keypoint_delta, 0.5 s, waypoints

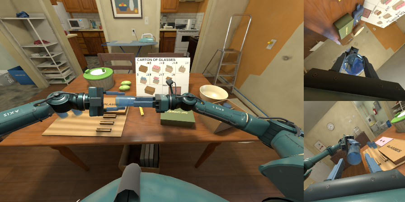R -58 277 326, -100 0 1, 1 43 90, 62. L -128 279 334, 93 22 30, 1 -81 58, 51. Base. Head -9 40. Camera 1267, 0 64 77, 100 0 0

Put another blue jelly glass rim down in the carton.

R495500500501511525501487474 L500500500500507494500492505 B500500500
